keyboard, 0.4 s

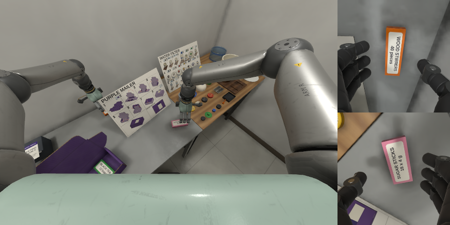R 98 628 403, 1 100 0, 2 0 -100, 82, tips 0 -50 145, 23 49 147, 0 49 147, -23 49 147. L -470 638 492, 2 100 1, -67 0 74, 70, tips 0 45 145, 23 -43 147, 0 -43 147, -23 -43 147. Base. Head 0 56. Camera 1554, 0 83 56, 100 0 0

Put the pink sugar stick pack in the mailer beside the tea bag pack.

R> d2 f5 s5 q7
